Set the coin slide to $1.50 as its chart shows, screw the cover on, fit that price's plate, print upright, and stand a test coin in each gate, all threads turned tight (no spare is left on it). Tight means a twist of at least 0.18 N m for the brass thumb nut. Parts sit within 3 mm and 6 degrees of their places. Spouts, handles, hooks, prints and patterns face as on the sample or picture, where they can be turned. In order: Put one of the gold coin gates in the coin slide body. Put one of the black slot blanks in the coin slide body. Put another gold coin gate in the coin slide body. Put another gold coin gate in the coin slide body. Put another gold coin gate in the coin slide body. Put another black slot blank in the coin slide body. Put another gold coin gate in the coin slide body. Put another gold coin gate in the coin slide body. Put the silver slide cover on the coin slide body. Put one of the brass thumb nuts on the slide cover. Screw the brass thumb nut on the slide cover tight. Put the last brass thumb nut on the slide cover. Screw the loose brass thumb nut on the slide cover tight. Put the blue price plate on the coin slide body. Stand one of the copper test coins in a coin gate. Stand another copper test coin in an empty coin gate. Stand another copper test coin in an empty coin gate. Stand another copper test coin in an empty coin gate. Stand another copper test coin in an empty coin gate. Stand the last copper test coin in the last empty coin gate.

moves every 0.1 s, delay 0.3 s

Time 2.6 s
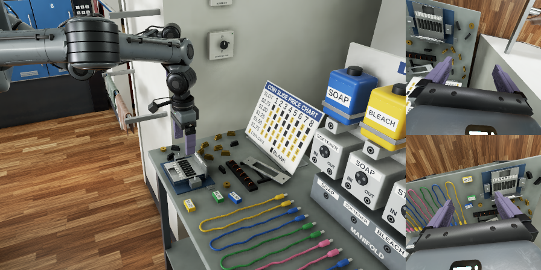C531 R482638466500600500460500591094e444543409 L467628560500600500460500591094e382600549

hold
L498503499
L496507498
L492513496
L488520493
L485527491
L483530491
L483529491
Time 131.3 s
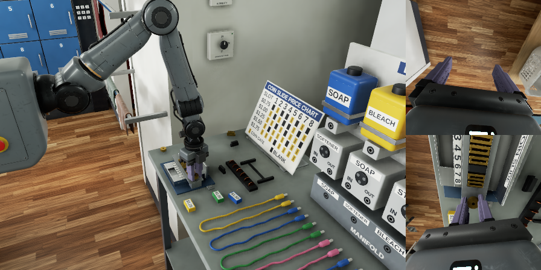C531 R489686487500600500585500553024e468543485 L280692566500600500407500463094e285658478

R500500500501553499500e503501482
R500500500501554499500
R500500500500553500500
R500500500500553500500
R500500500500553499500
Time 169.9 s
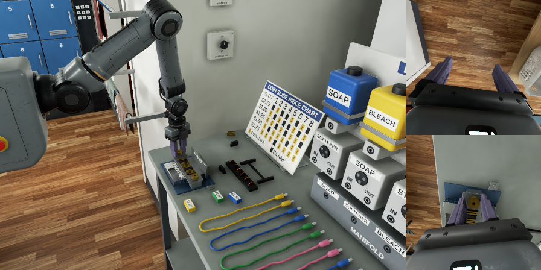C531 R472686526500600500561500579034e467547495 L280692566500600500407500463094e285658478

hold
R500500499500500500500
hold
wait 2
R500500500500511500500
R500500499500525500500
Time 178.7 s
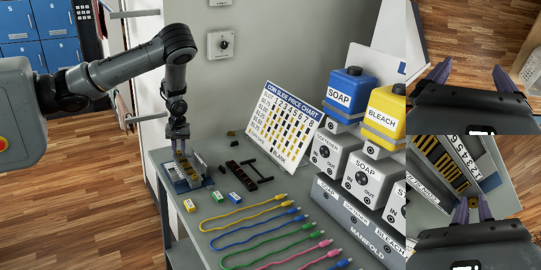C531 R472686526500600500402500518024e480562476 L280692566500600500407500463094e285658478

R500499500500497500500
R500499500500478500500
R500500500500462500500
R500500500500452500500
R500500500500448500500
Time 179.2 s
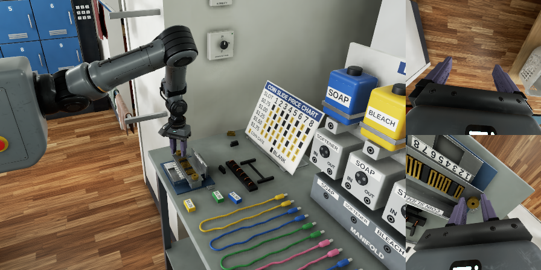C531 R472686526500600500404500530034e480562476 L280692566500600500407500463094e285658478

R500500500500447500500e497496506
R500500500500447500500
R500500501500447500500
R500500500500446500500
R500500500500446500500
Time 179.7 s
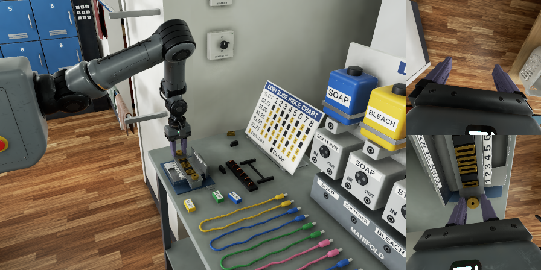C531 R472686526500600500422500437034e478558479 L280692566500600500407500463094e285658478

R500500500500447500500
R500500500500447500500
R500500500500447500500
R500500500500447500500
R500500500500447500500e496495505
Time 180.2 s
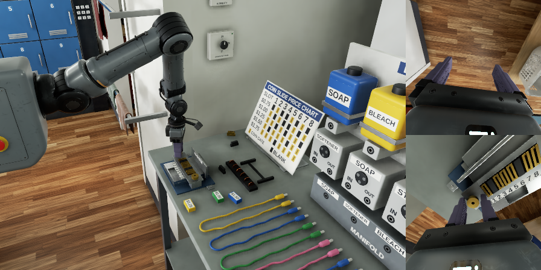C531 R472686526500600500514500401034e475555484 L280692566500600500407500463094e285658478

R500500500500447500500
R500500500500447500500
R500500500500447500500
R500500500500447500500
R500499500500447500500
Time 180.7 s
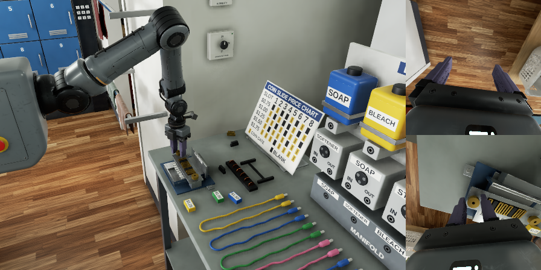C531 R472686526501600500595500470034e473551488 L280692566500600500407500463094e285658478

R500499500500447500500
R500500500500448501500
R500500500500453501500
R501500500500460500466
R501500500500472499500
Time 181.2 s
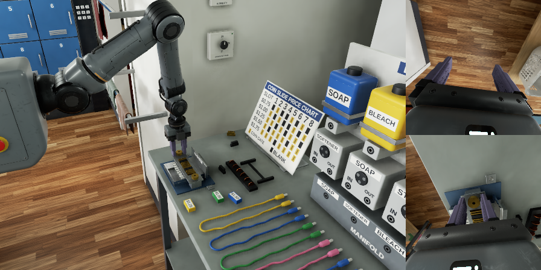C531 R472686526500600500582500557034e469548493 L280692566500600500407500463094e285658478

R500500500500483500500
R500500500500492500500
hold
R500500500500500500500
hold
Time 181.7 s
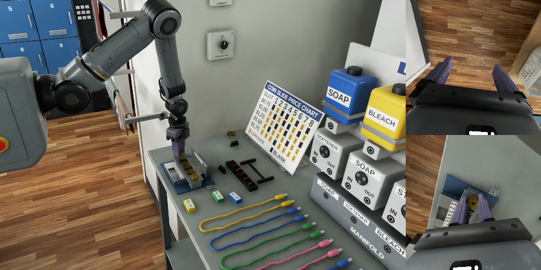C531 R472686526500600500547500588025e467547496 L280692566500600500407500463094e285658478

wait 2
R500500500500512500500
R500500500500525500500
R500500500500538500500
R500500500500548500500
R500500500500552500500
R499500500500553501500
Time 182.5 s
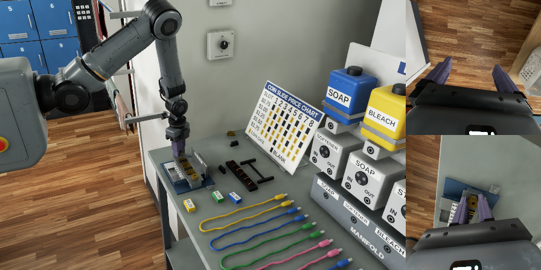C531 R472686526500600500568500573024e468548494 L280692566500600500407500463094e285658478

R499500500500553501500
R499500500500553501500
R499500500500553501500
R499500500500553500500
R499500500500553500500
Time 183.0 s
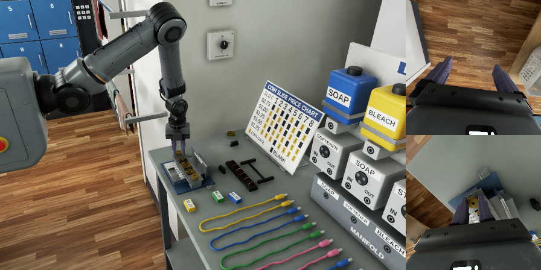C531 R472686526500600500598500482024e472551488 L280692566500600500407500463094e285658478

R499500500501553500500
R499500500501554500500
R499500500500553501500e507508489
R499500500500553501500
R499500500501553501500
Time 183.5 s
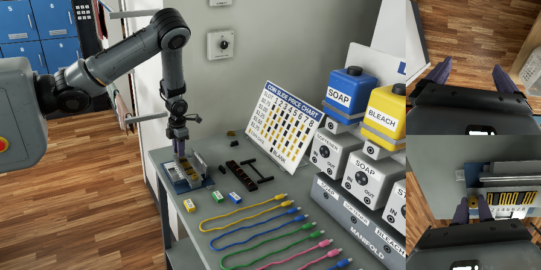C531 R472686526501600500535500406024e475554484 L280692566500600500407500463094e285658478

R499500500501553500500
R499500500500554500500
R499500500500554500500
R499500500501553500500
R499500500501553500500
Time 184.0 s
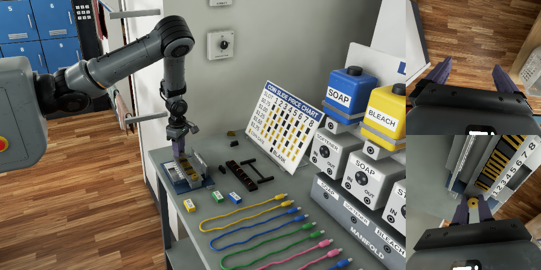C531 R472686526501600500438500421024e478558479 L280692566500600500407500463094e285658478

R499500500500552500500
R499500500500547500500
R499500500501540500510
R499500500501528500500e502505494
R500500500500515500500
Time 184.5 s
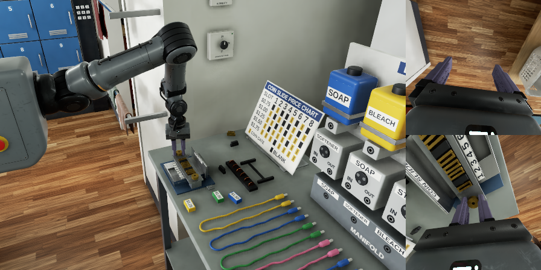C531 R472686526501600500400501510024e480562476 L280692566500600500407500463094e285658478

R499500500500497501500
R499500500500479500500
R501500500500463500500
R501500500500452500500
R501500500500448500500
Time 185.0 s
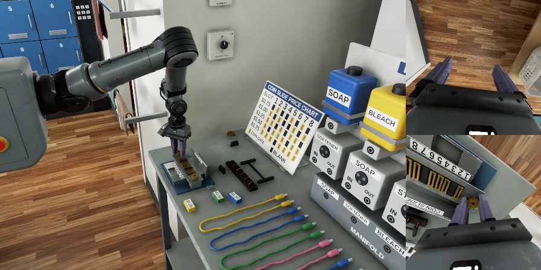C531 R472686526500600500406500535034e480562475 L280692566500600500407500463094e285658478

R500500500500447500500
R500500500500447500500
R500500500500447500500e497495505
R500500500500447500500
R500500500500447500500
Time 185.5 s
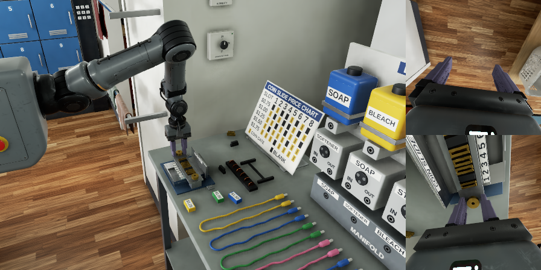C531 R472686526500600500416500446034e478558479 L280692566500600500407500463094e285658478

R500500500501448500500
R500500500501448500500
R500499500500447499500
R500499500500447499500
R500500500500447500500
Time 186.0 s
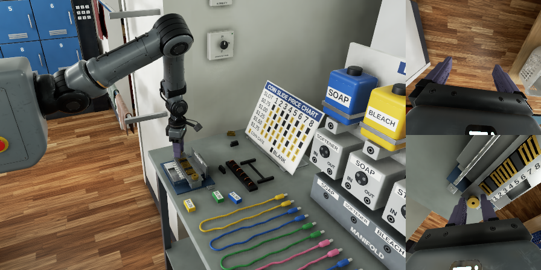C531 R472687526500600501501501400034e476555483 L280692566500600500407500463094e285658478

R500501500500447500500
R500500501500447500500e497496507
R500500500500447500500
R500500500500448500500
R500500499500448500500
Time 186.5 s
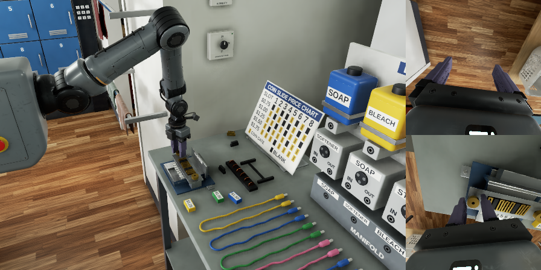C531 R472686526500600500591500458034e473552487 L280692566500600500407500463094e285658478

R499500500500447500500
R500500500500447500500
R500500500500447500500
R500500500500447500500
R500500500500447500500
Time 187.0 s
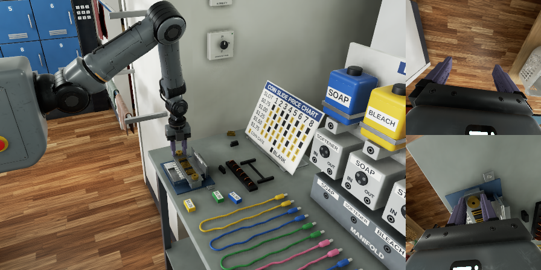C531 R472687526500600500589500546034e469548493 L280692566500600500407500463094e285657478

R500500500500448500500
R500500500500454500500
R500500500500461500466
R500500500500472500500
R500500500500483500500
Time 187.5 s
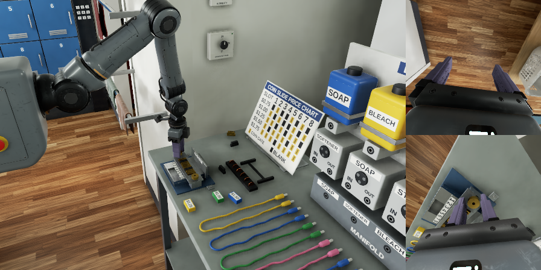C531 R472687526500600500508500600034e465546499 L280692566500600500407500463094e285657478

R500499500500492500500
R501499500500497500500
hold
hold
hold
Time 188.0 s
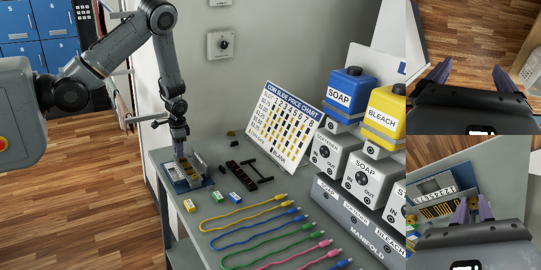C531 R472687526500600500471500596025e464545501 L280692566500600500407500463094e285657478

hold
R501499500500510500500
R501499500500522500500
R501499500500533500500
R501499500500543500500
R501499500500547500500
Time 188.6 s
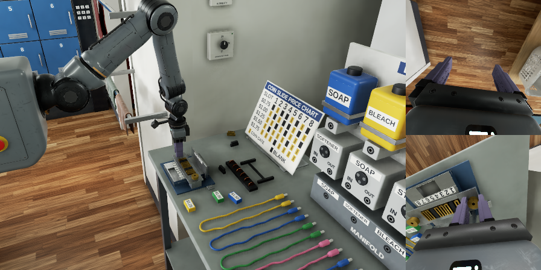C531 R472687526500600500486500599024e465546500 L280692566500600500407500463094e285657478

R501499500500547500500
R500499499500547500500
R500499499500548500500
R500499499500548500500
R500499499500547500500
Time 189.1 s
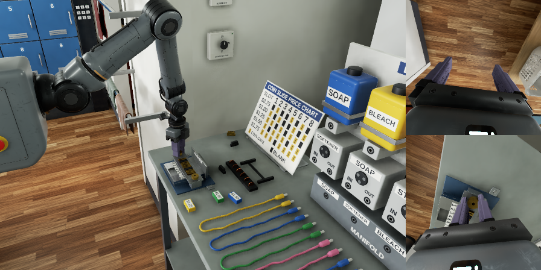C531 R472687526500600500567500575024e468548495 L280692566500600500407500463094e285657478

R500499499500547500500
R500499499500548500500
R499499499500548500500
R499499499500547500500
R499499499500547500500
